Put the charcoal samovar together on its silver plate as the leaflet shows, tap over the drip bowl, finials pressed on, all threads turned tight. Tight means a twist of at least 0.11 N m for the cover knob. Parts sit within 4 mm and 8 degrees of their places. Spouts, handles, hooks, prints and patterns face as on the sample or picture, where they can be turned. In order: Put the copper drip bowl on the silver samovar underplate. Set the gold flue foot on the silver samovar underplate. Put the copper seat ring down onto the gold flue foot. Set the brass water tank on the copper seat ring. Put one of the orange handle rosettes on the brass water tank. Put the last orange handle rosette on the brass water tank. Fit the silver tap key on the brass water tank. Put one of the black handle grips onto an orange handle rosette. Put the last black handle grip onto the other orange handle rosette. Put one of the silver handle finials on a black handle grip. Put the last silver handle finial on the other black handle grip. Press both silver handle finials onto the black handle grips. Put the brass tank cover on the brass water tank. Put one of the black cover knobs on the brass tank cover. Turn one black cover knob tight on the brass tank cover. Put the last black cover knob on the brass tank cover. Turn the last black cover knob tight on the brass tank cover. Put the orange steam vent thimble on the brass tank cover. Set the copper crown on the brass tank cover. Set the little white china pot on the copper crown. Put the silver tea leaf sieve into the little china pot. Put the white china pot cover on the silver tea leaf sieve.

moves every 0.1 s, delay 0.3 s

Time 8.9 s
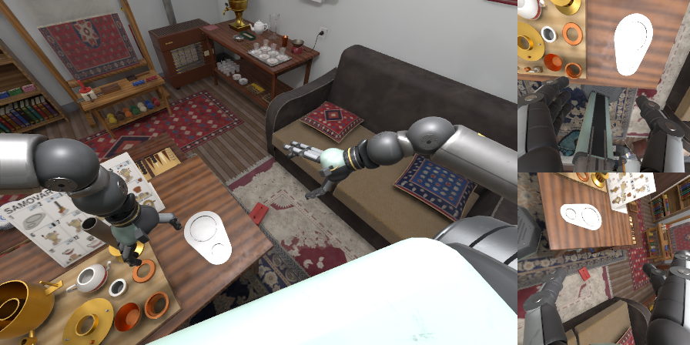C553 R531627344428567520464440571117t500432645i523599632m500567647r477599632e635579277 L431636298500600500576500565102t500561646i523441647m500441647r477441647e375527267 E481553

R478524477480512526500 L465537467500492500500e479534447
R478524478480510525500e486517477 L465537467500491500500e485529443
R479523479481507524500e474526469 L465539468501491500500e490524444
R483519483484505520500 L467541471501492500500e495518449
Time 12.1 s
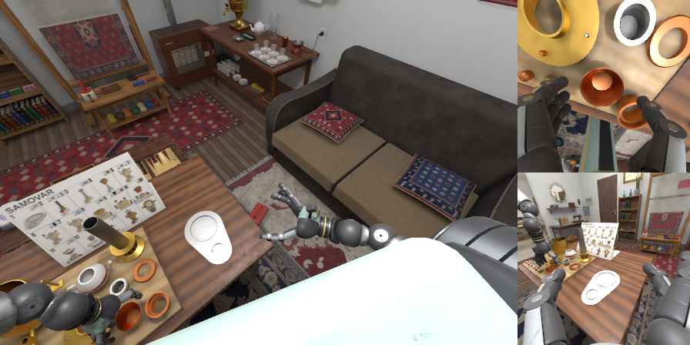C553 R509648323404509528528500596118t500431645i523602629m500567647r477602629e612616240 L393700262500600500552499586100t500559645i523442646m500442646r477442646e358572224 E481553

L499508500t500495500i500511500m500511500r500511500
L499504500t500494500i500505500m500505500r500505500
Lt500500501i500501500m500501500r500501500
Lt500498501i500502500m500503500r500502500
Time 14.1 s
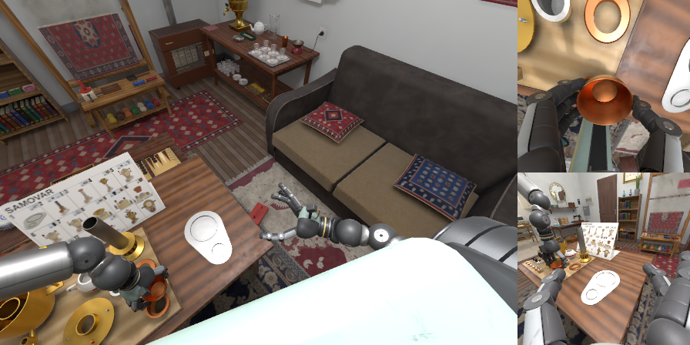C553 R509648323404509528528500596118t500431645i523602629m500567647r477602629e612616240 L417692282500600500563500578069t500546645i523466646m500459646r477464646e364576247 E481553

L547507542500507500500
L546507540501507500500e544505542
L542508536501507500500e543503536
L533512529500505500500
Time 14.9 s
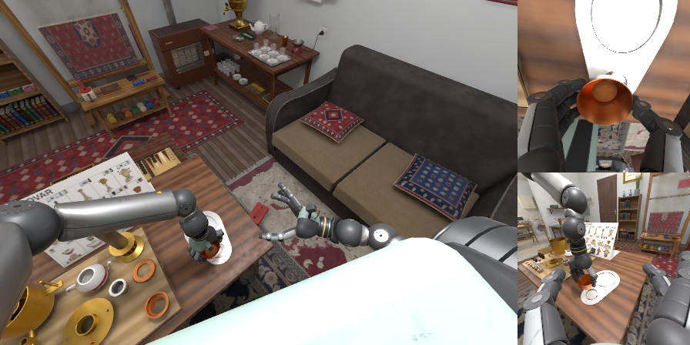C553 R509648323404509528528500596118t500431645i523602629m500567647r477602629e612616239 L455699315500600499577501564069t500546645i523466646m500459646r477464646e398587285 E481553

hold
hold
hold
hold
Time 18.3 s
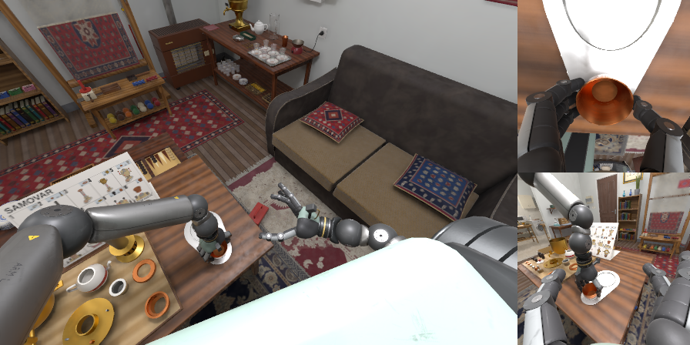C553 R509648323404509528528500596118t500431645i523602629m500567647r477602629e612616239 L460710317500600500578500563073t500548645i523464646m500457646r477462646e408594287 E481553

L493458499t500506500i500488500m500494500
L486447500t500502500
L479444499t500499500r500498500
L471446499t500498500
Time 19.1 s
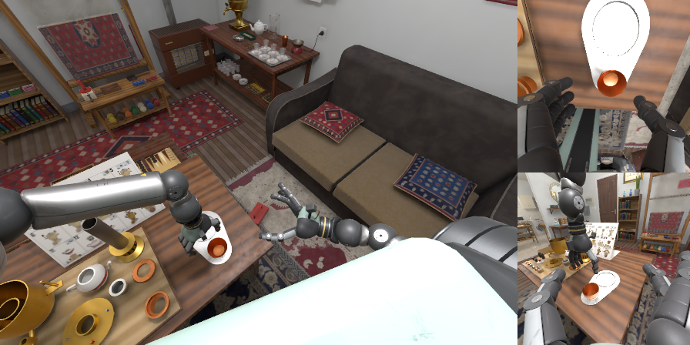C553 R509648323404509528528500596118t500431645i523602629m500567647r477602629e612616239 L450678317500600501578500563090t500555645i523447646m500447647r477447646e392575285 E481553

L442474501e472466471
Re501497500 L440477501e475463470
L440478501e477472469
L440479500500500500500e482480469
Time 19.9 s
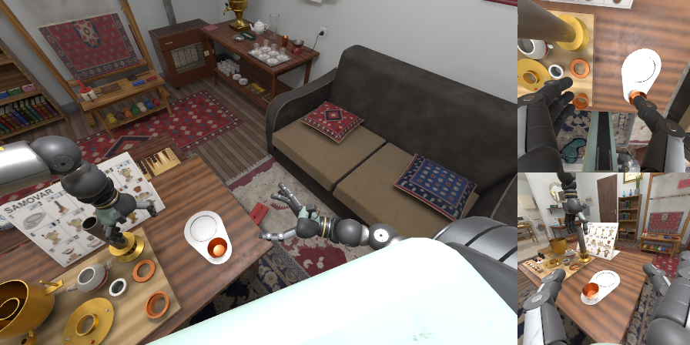C553 R509648323404509528528500596118t500431645i523602629m500567647r477602629e612616240 L403650318500600500578500563090t500555645i523447646m500447647r477447646e367551260 E481553

L455493501
L467508501
L479521500
L489522500
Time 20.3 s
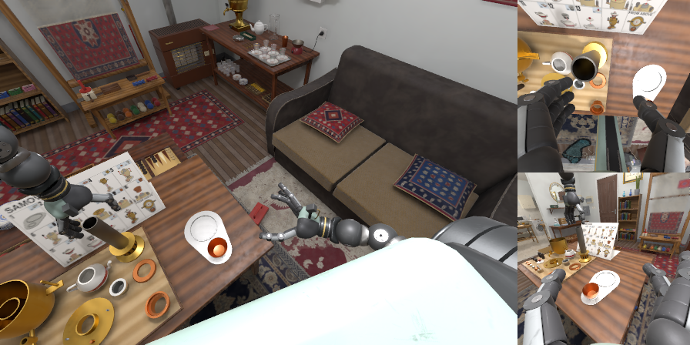C553 R509648323404509528528500596118t500431645i523602629m500567647r477602629e612616240 L378641318500600500578500563090t500555645i523447646m500447647r477447646e363545251 E481553

L496517500
L499510500
hold
hold
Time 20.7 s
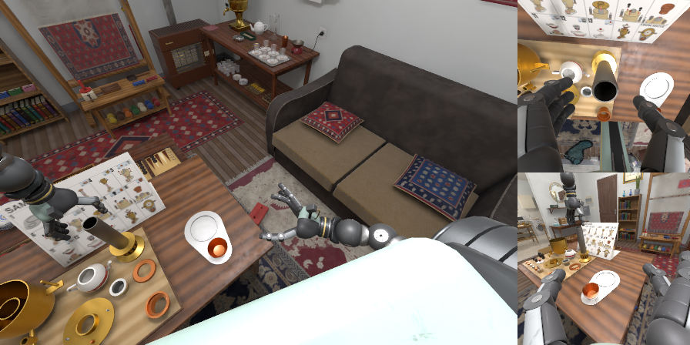C553 R509648323404509528528500596118t500431645i523602629m500567647r477602629e612616240 L368647318500600500578500563090t500555645i523447646m500447647r477447646e363548251 E481553

hold
hold
hold
hold
hold
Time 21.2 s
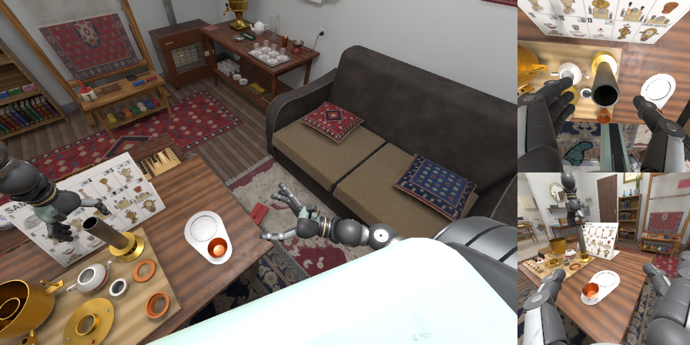C553 R509648323404509528528500596118t500431645i523602629m500567647r477602629e612616240 L368649318500600500578500563090t500555645i523447646m500447647r477447646e363549251 E481553

hold
L499507500t500497500i500505500m500504500r500504500
L499513500t500493500i500508500m500507500r500508500
L499522500t500490500i500511500m500510500r500510500
L499529500t500490500i500511500m500511500r500511500
L499531500t500492500i500511500m500511500r500511500
L499529500t500494500i500512500m500512500r500512500
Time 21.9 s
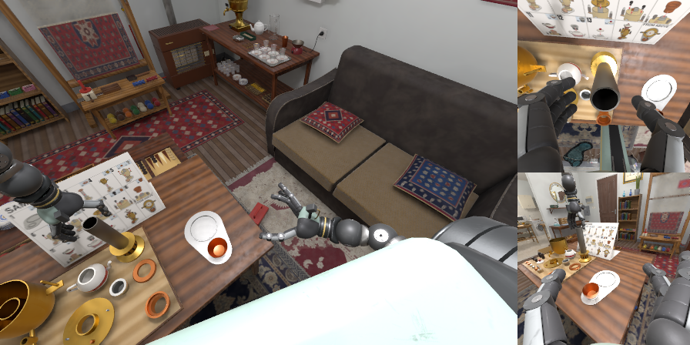C553 R509648323404509528528500596118t500431645i523602629m500567647r477602629e612616240 L368653318500600500578500563081t500551645i523452646m500452647r477452646e363550252 E481553

L499521500t500494500i500512500m500512500r500512500
L499514500t500492500i500512500m500512500r500512500
L499507500t500490500i500506500m500510500r500506500
Lt500489500i500504500m500505500r500505500
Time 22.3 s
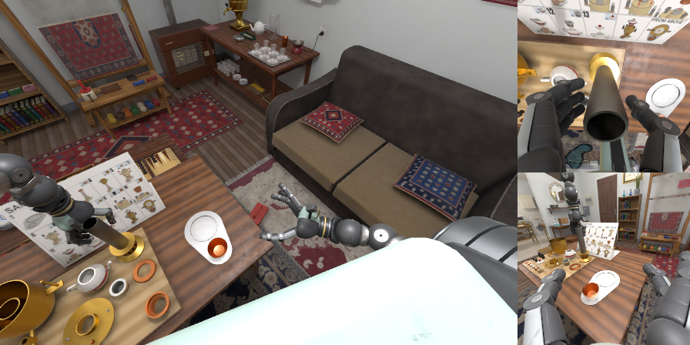C553 R509648323404509528528500596118t500431645i523602629m500567647r477602629e612616240 L368665318500600500578500563059t500542645i523466646m500465647r477466646e364556255 E481553

Lt500488500i500504500m500499500r500504500
Lt500494499i500503500m500505499
Lt500482494i500509497m500515496r500509497
Lt500470488i500515495m500523493r500515495
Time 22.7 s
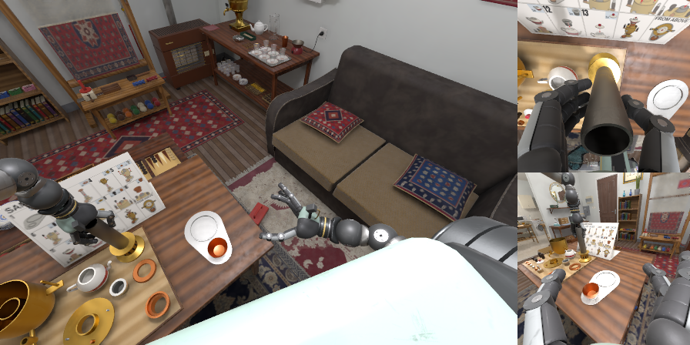C553 R509648323404509528528500596118t500431645i523602629m500567647r477602629e612616240 L368667319500600500578500563044t500534645i523474646m500472647r477475646e365557256 E481553

Lt500467486i500515495m500525492r500515495
Lt500466485i500513496m500530490r500518494
Li500511497
hold
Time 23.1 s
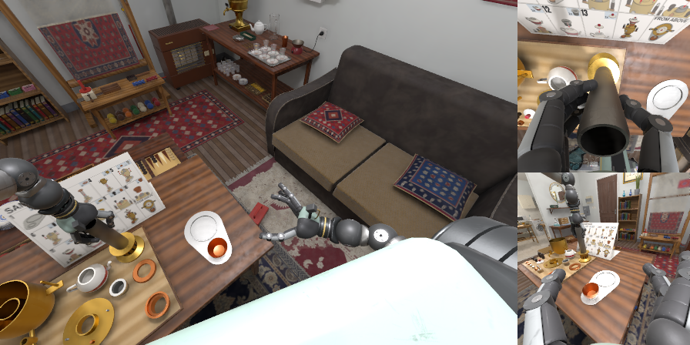C553 R509648323404509528528500596118t500431645i523602629m500567647r477602629e612616239 L368667318500600500578500563041t500530644i523483644m500471647r477479645e364557255 E481553

L499500499t500466485
L499496499
L500490500
L506482503
L515478505
Re502498499 L531482509500500500500e504486510
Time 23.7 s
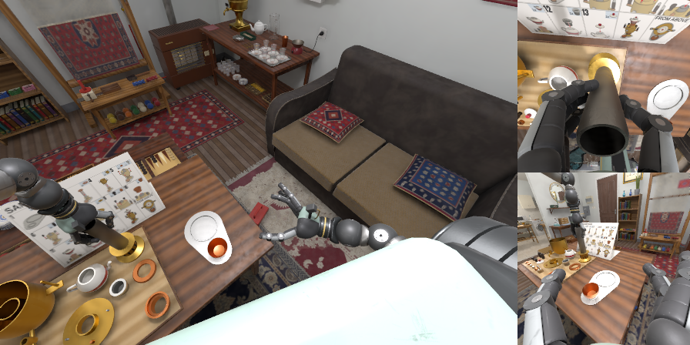C553 R509648323404509528528500596118t500431645i523602629m500567647r477602629e612616239 L368667318499600500578501563041t500530644i523484644m500471647r477480646e364557255 E481553

Re502498498 L544490513e510491520
Re502498499 L554495517499500500500e515495527
L559498518t500467486e519496531
L559497518
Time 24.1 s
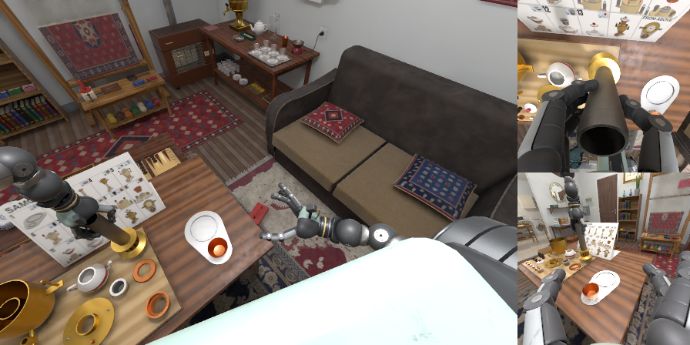C553 R510648323404509528528500596118t500431645i523602629m500567647r477602629e613616240 L375659321499600500578500563041t500530644i523484645m500471647r477480646e365553257 E481553

L559496518500500500500
L561497518
L560497517499500501500
L557497517
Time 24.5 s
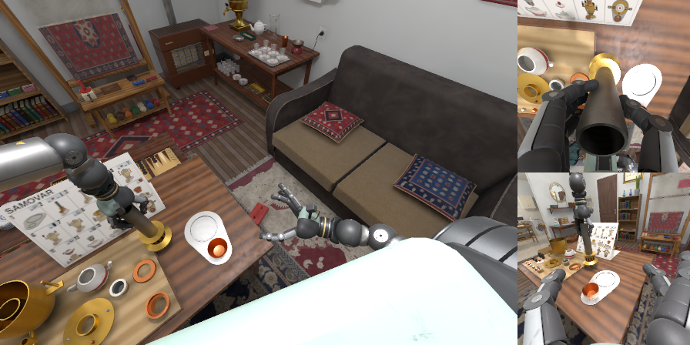C553 R509648323404509528528500596118t500431645i523602629m500567647r477602629e612616239 L400658328499600499577501563041t500530644i523484645m500471647r477480646e373554269 E481553

L551497516
L539503511
L528509507
L514512504
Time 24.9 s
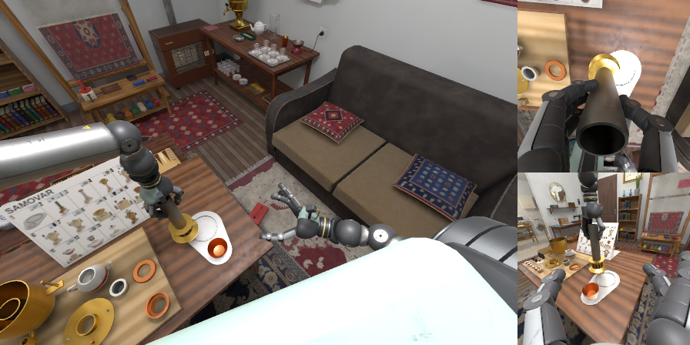C553 R509648323404509528528500596118t500431645i523602629m500567647r477602629e612616239 L427658336498600498577503563041t500530644i523484645m500471647r477480646e387556285 E481553

L505512501
L500506499
Lt500468486i500510496r500516494
L500498499
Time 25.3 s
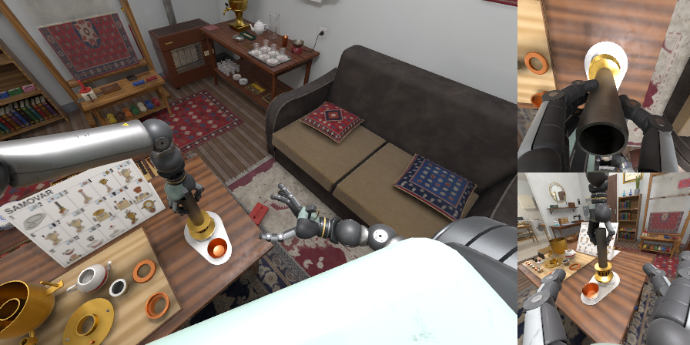C553 R509648323404509528528500596118t500431645i523602629m500567647r477602629e612616239 L440661340498600498577503563041t500530644i523484645m500471647r477480646e397559292 E481553

hold
hold
hold
hold
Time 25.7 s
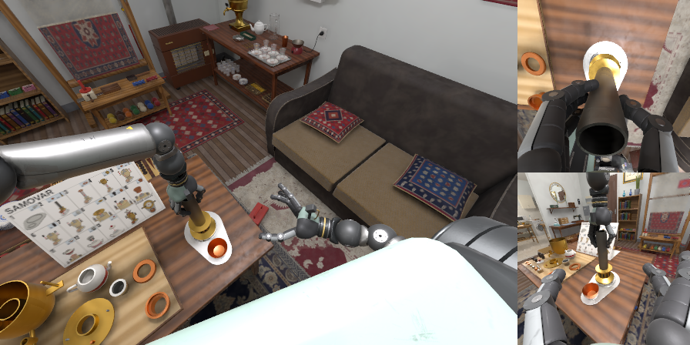C553 R509648323404509528528500596118t500431645i523602629m500567647r477602629e612616239 L441663341498600498577503563041t500530644i523484645m500471647r477480646e398560292 E481553

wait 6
L499498498
hold
hold
hold
L499502501
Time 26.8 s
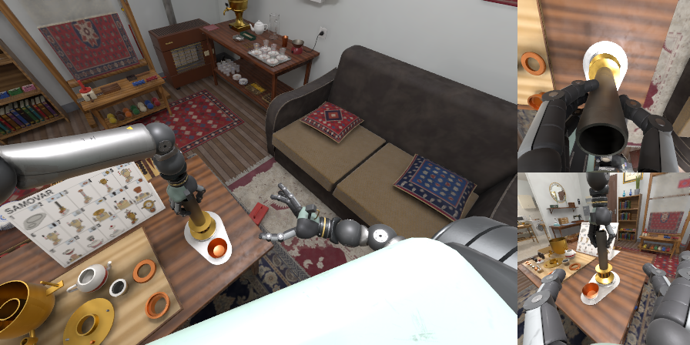C553 R509648323404509528528500596118t500431645i523602629m500567647r477602629e612616239 L441663340498600498577503563041t500530644i523484645m500471647r477480646e398560292 E481553

L498506502
L498508502
L498508501
L499507500
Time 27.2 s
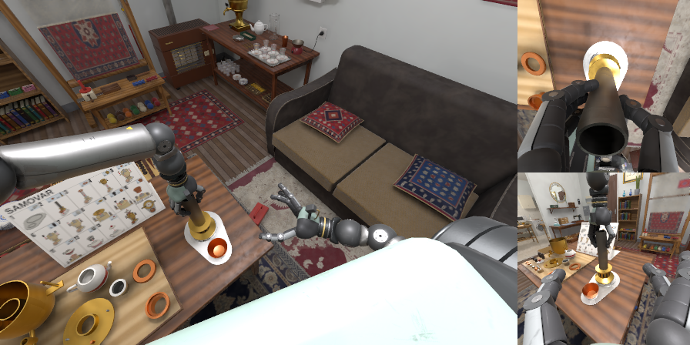C553 R509648323404509528528500596118t500431645i523602629m500567647r477602629e612616239 L441664341498600498577503563041t500530644i523484645m500471647r477480646e398561292 E481553

L500505498
hold
hold
hold
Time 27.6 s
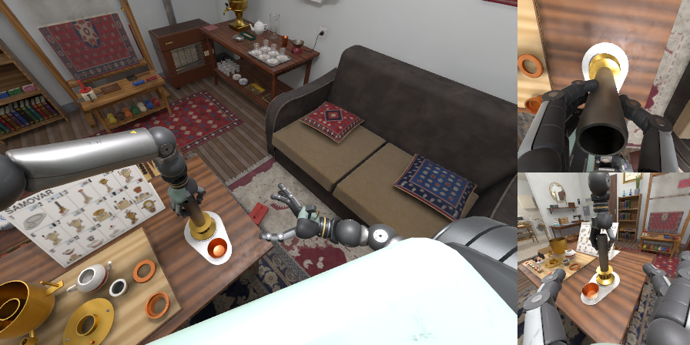C553 R509648323404509528528500596118t500431645i523602629m500567647r477602629e612616239 L440668341498600498577503563041t500530644i523484645m500471647r477480646e399563292 E481553

L499502500t500475491i500508497m500523493r500512496
L499501500t500491498i500503499m500508498r500504499
Lt500501500i500499500m500500501r500499500
Lm500499500
Li500499500
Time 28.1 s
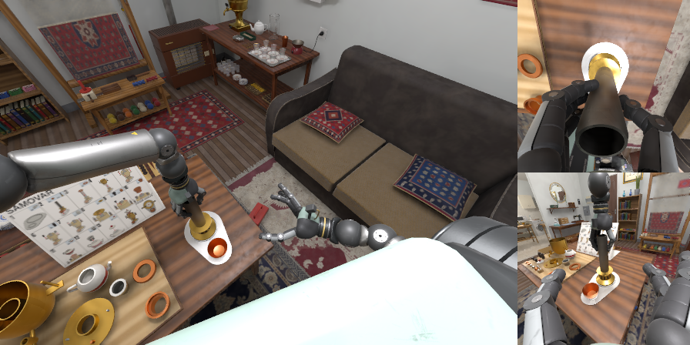C553 R509648323404509528528500596118t500431645i523602629m500567647r477602629e612616240 L440668341498600498577503563041t500530644i523484645m500471647r477479646e399563293 E481553

L499500500t500501500i500499500m500500499r500500499
L500493499t500502500i500497500m500498500r500498500
L500484499t500507500i500489501m500494500r500491500
L500469499t500511500i500481501m500491499r500484500e496474501
Re503499499 L498458498t500512500i500480501m500490499r500484500e497459499
L495456495500498500500t500512501i500483501m500490500r500486501e495457496
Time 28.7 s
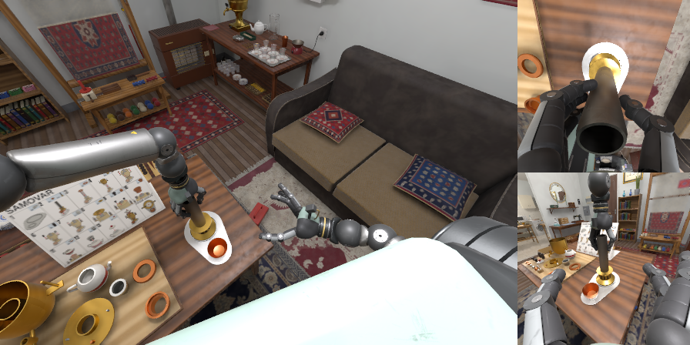C553 R509648323404509528528500596118t500431645i523602629m500567647r477602629e612616239 L440667341498600498577503563046t500532645i523481645m500468647r477476646e398563293 E481553

L490461491500494500500t500512500i500486500m500490500r500488500e491459491
L482477483500489500500t500512500i500487500m500489500r500489500e483472485
L473493477500484500500t500513500i500488500m500489500r500489500
L466508470500479499500t500510500i500490500m500491500r500490500
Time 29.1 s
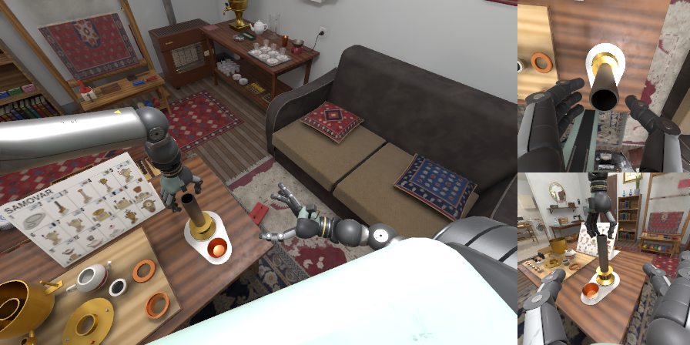C553 R509648323404509528528500596118t500431645i523602629m500567647r477602629e612616240 L439650341498600499577502564068t500544645i523461646m500458647r477460646e396549291 E481553

L462518467500476499500t500506500m500495500r500494500
L461521466500475500500t500502500
L461522465501475500500t500499500
L461524464501475499500
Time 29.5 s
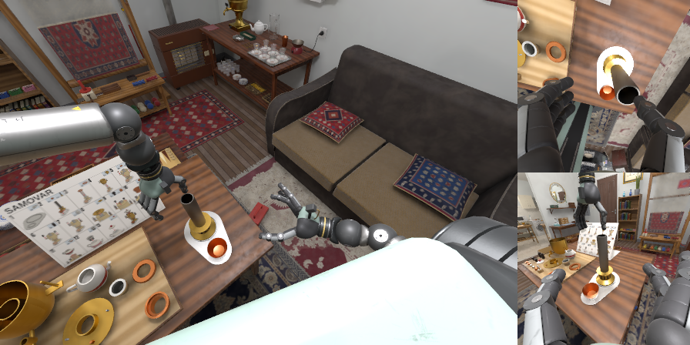C553 R509648323404509528528500596118t500431645i523602629m500567647r477602629e612616240 L428645332498600499559502580094t500557645i523446647m500445647r477446647e384544282 E481553

L461526466500475499500
L463531468500476500500t500501500
L466537471500478500500t500501500
L470545474500481500500
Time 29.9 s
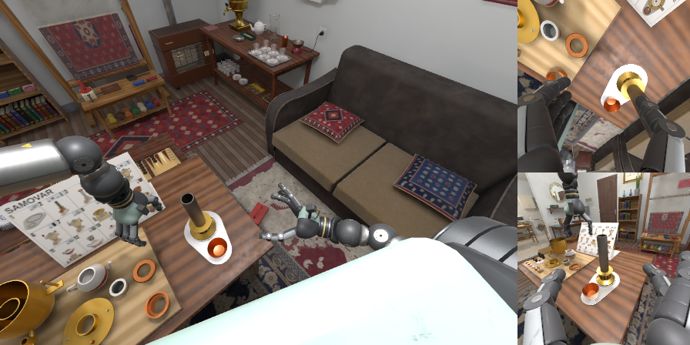C553 R509648323404509528528500596118t500431645i523602629m500567647r477602629e612616240 L412654317499600500525500597097t500558645i523444647m500443647r477444647e370551266 E481553

L474550479501484500500
L479556483501487500500
L485557489501491499500
L491554493500495500500
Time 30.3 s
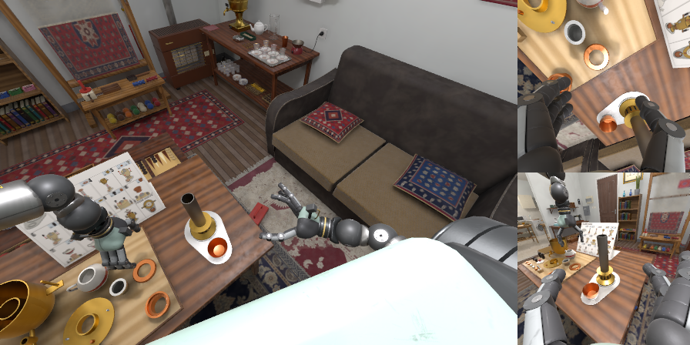C553 R509648323404509528528500596118t500431645i523602629m500567647r477602629e613616240 L397670304500600499492501600097t500558645i523444647m500443647r477444647e363559252 E481553

L495544496500497500500e507517508
L498531499
L498518500
L499509500
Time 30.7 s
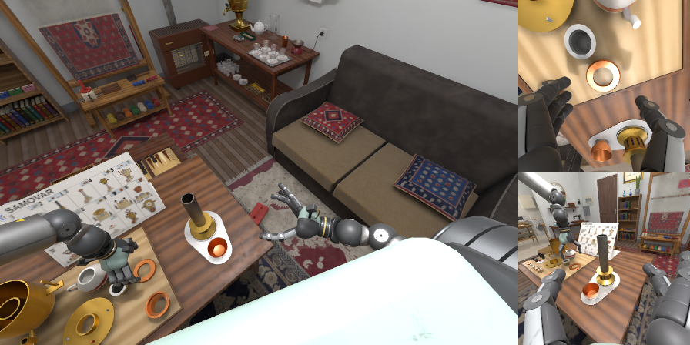C553 R509648323404509528528500596118t500431645i523602629m500567647r477602629e613616240 L390693298500600500477500597097t500558645i523444646m500443647r477444647e364572250 E481553

hold
hold
L499501500
hold
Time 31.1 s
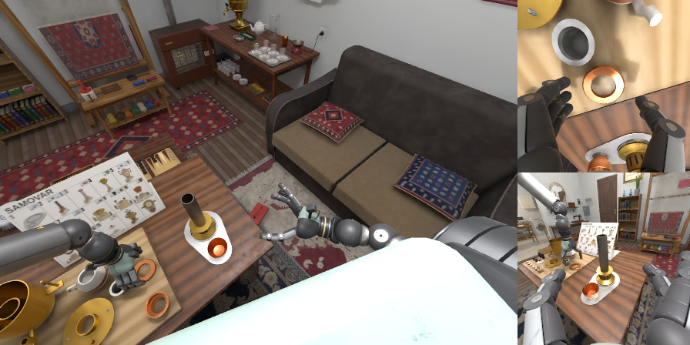C553 R509648323404509528528500596118t500431645i523602629m500567647r477602629e612616240 L390703297500600500476500597097t500558645i523444646m500443647r477444647e366576253 E481553

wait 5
L499502500
L499503501
hold
hold
hold
L499508499
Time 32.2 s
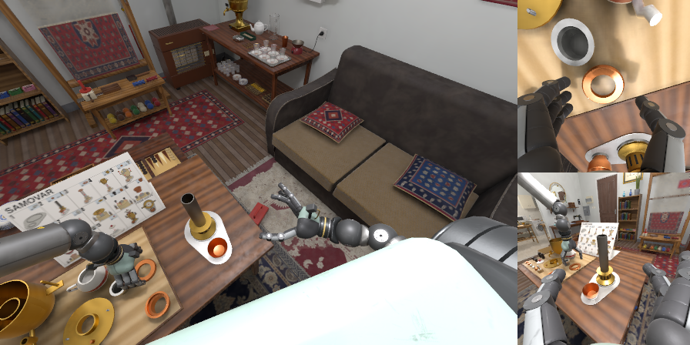C553 R509648323404509528528500596118t500431645i523602629m500567647r477602629e612616240 L390703298500600500476500597097t500558645i523444646m500443647r477444647e367576253 E481553

L500515499
L500523498
L500527498
L500523499
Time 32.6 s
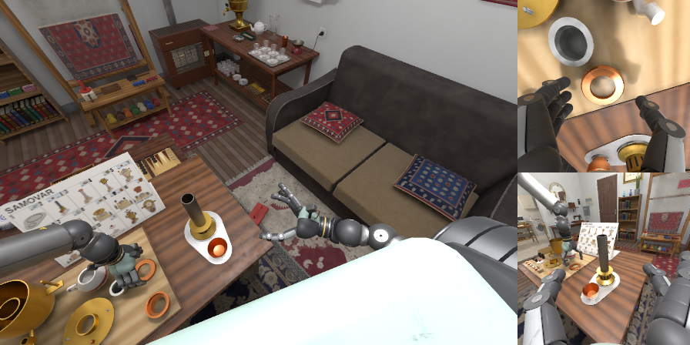C553 R509648323404509528528500596118t500431645i523602629m500567647r477602629e612616240 L390705298500600500476500597097t500558645i523444646m500443647r477444647e367577253 E481553

L499515500
hold
L499504499
Lm500501500
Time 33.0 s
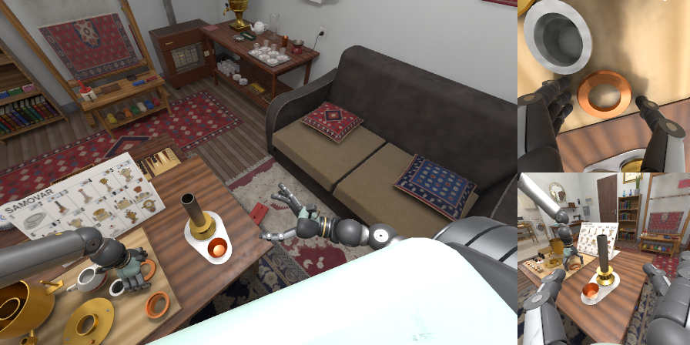C553 R509648323404509528528500596118t500431645i523602629m500567647r477602629e612616240 L390714297500600500476500597097t500558645i523444646m500443647r477444647e370583255 E481553

hold
Lt500498500i500502500m500502500r500502500
Lt500494500i500506500m500505500r500505500
Lt500491500i500509500m500508500r500509500
Lt500488500i500512500m500511500r500511500
Li500512500m500513500r500511500
Lt500492500i500506500m500506500r500506500
Lt500504500i500501500m500501500r500501500
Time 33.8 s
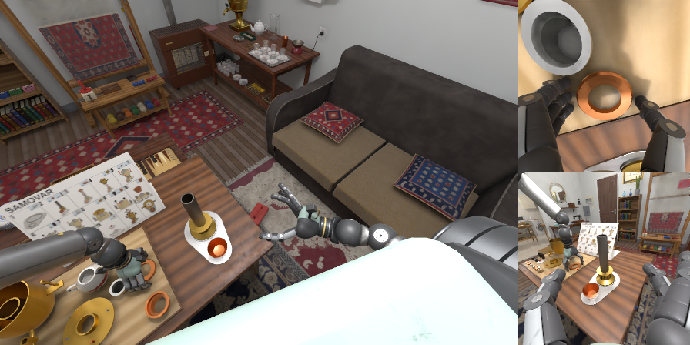C553 R509648323404509528528500596118t500431645i523602629m500567647r477602629e612616240 L390714297500600499476501597093t500556645i523446646m500445646r477447646e371584256 E481553

Lt500498501i500503501m500504501r500502501
Lt500491501i500506501m500508501r500505501
L499504500t500484500i500509500m500510500r500509500
R498501501 L499503500
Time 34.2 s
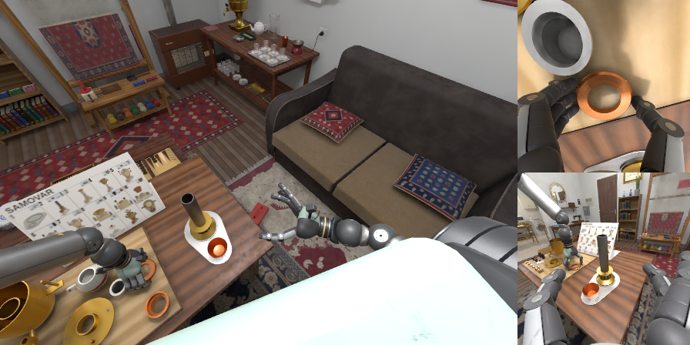C553 R509648323404509528528500596118t500431645i523602629m500567647r477602629e612616240 L390714297500600499475501597083t500552645i523454646m500452646r477454646e370584256 E481553

R492503502 L499499500t500483498i500510499m500515499r500511499
R484507505 L499491500m500516499r500511499
R471512509 L499476501t500482498
R458516512 L500461501500501500500t500482499i500508500
